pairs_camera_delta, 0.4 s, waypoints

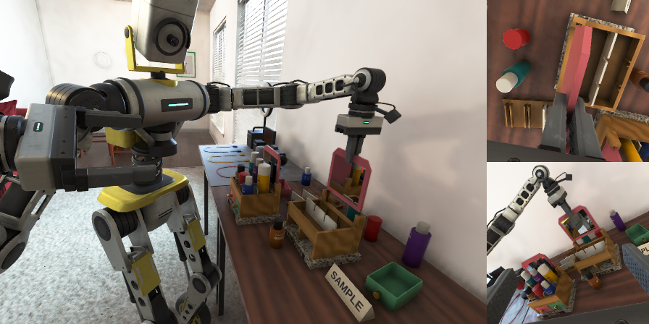R -151 -25 337, 84 -4 55, 43 65 -62, 110. L 308 -11 666, -5 94 33, -97 4 -25, 6. Base. Camera 473, 5 -94 -33

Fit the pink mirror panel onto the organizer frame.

R: position x=+0 y=+0 z=+0 | L: position x=+0 y=+8 z=+3 rotation rx=+0.1 ry=-0.8 rz=-0.3 grip=-5 | base forward=+0 left=+0 turn_left=+0.0
